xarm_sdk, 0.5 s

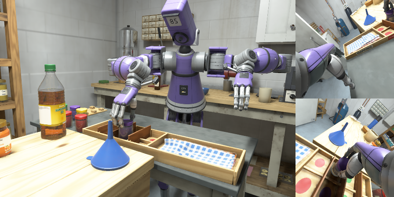R 666 -140 95, 0 0 -100, 96 -29 0, 48, tips 15 15 124, 21 78 125, 3 78 125, -12 71 121. L 493 268 162, 9 -1 -100, -99 11 -9, 96, tips 15 12 123, 21 -106 124, 4 -106 125, -12 -107 121. Base. Camera 1385 151 333, -94 -27 -18, -28 96 3
right.set_servo_cartesian([666.0, -139.9, 94.7, -179.9, 0.0, 73.3])
right.set_gripper_position(424)
right.move_thumb(15.2, 14.7, 124.2)
right.move_index(21.2, 77.5, 125.4)
right.move_middle(3.5, 77.6, 125.2)
right.move_ring(-12.3, 70.9, 121.5)
left.set_servo_cartesian([492.5, 268.3, 162.4, -175.0, 0.2, -96.5])
left.set_gripper_position(850)
left.move_thumb(15.3, 12.1, 123.0)
left.move_index(21.1, -106.2, 124.0)
left.move_middle(4.1, -106.3, 125.2)
left.move_ring(-12.3, -107.2, 121.4)
base.move(0.0, 0.0, 0.0)

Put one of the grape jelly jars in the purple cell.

right.set_servo_cartesian([665.9, -139.8, 79.3, -179.9, 0.0, 73.3])
right.set_gripper_position(293)
right.move_thumb(17.1, 45.2, 116.8)
right.move_index(20.3, 56.6, 120.4)
right.move_middle(4.0, 65.9, 122.2)
right.move_ring(-12.3, 71.0, 121.5)
left.set_servo_cartesian([492.4, 268.3, 162.4, -175.0, 0.2, -96.5])
left.move_thumb(15.2, 11.8, 123.2)
left.move_index(21.0, -106.1, 124.0)
left.move_middle(4.1, -106.5, 125.2)
left.move_ring(-12.2, -107.3, 121.4)
